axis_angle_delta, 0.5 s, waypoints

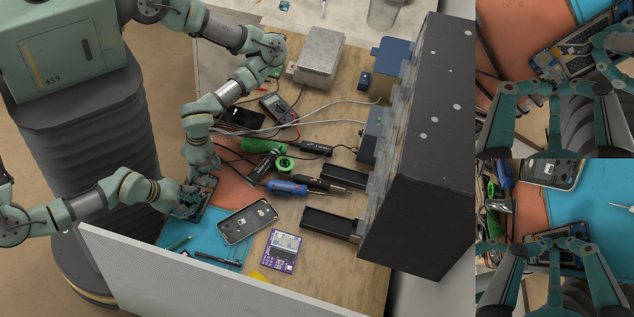R 330 178 22, 10 68 -73, -11 -72 -68, 9, tips 0 -12 146, 11 6 147, -11 6 147. L 252 234 30, 3 -4 -100, 65 -76 6, 12, tips 0 14 133, 12 -7 133, -12 -7 132. Base. Camera 1015 -79 1259, -50 29 -82, 48 87 1

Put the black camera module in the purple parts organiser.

right position: 0.0 -0.2 -0.9; rotation: -0.93 0.07 0.35 0.7; gripper: 2.2; thumb: 0.0 0.0 0.0; index: 0.2 1.1 0.3; middle: -0.3 1.1 0.3
left position: 0.0 0.3 -2.0; rotation: 0.00 -0.09 -1.00 5.9; gripper: 1.2; thumb: 0.0 0.0 0.0; index: 0.0 0.0 0.0; middle: 0.0 0.0 0.0
base: 0.0 0.0 0.0
